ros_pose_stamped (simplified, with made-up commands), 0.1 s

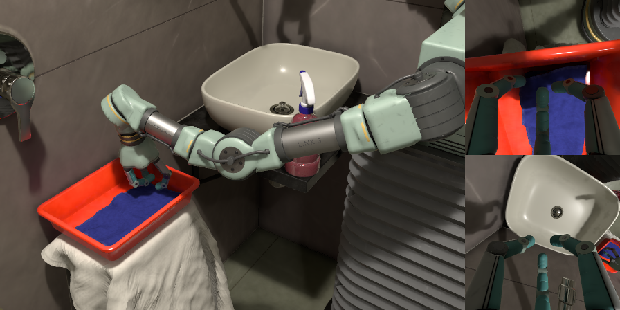R 591 -198 1097, 0 0 -100, 0 100 0, 30, tips 0 -23 147, 20 12 147, -20 12 147. L 622 360 724, -1 -18 -98, -90 -42 9, 37, tips 0 25 140, 35 -20 147, 13 7 121. Camera -185 1056 1482, 52 -66 -54, -79 -61 -1
right_pose: {position: {x: 0.5912, y: -0.1984, z: 1.0972}, orientation: {x: -0.001, y: -1.000, z: 0.000, w: 0.001}}
right_gripper: {position: 0.0302}
right_thumb: {thumb_x: 0.0000, thumb_y: -0.0231, thumb_z: 0.1467}
right_index: {index_x: 0.0200, index_y: 0.0115, index_z: 0.1465}
right_middle: {middle_x: -0.0200, middle_y: 0.0115, middle_z: 0.1465}
left_pose: {position: {x: 0.6220, y: 0.3605, z: 0.7240}, orientation: {x: 0.841, y: -0.534, z: 0.042, w: 0.078}}
left_gripper: {position: 0.0371}
left_thumb: {thumb_x: 0.0000, thumb_y: 0.0251, thumb_z: 0.1403}
left_index: {index_x: 0.0345, index_y: -0.0196, index_z: 0.1466}
left_middle: {middle_x: 0.0128, middle_y: 0.0074, middle_z: 0.1212}

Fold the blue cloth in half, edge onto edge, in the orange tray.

right_pose: {position: {x: 0.5911, y: -0.1984, z: 1.0972}, orientation: {x: -0.001, y: -1.000, z: 0.000, w: 0.000}}
right_gripper: {position: 0.0304}
right_thumb: {thumb_x: 0.0000, thumb_y: -0.0229, thumb_z: 0.1470}
right_index: {index_x: 0.0200, index_y: 0.0120, index_z: 0.1472}
right_middle: {middle_x: -0.0200, middle_y: 0.0120, middle_z: 0.1472}
left_pose: {position: {x: 0.6112, y: 0.3534, z: 0.7119}, orientation: {x: 0.843, y: -0.527, z: 0.045, w: 0.100}}
left_index: {index_x: 0.0346, index_y: -0.0198, index_z: 0.1466}
left_middle: {middle_x: 0.0127, middle_y: 0.0075, middle_z: 0.1212}
